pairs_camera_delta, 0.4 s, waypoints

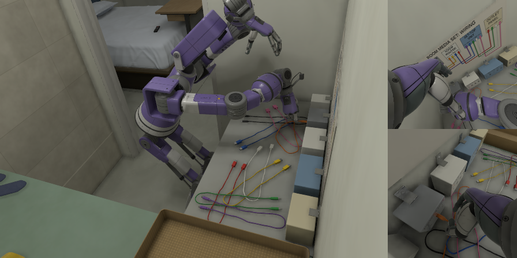R 508 -67 1452, 55 46 69, -17 88 -45, 10, tips 17 29 107, 18 65 108, 6 44 74, -10 40 66. L 270 -305 1175, 15 77 62, -91 -13 38, 96, tips 15 12 123, 21 -106 124, 4 -106 125, -13 -107 122. Base. Camera 1015, -15 -77 -62

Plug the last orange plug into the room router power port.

R: position x=-10 y=-40 z=+31 rotation rx=-10.0 ry=-19.0 rz=-14.7 grip=+1 thumb thumb_x=+0 thumb_y=+0 thumb_z=+0 index index_x=+0 index_y=+0 index_z=+0 middle middle_x=+0 middle_y=+0 middle_z=+0 ring ring_x=+0 ring_y=+0 ring_z=-1 | L: position x=+0 y=+0 z=+0 rotation rx=+0.1 ry=+0.0 rz=+0.0
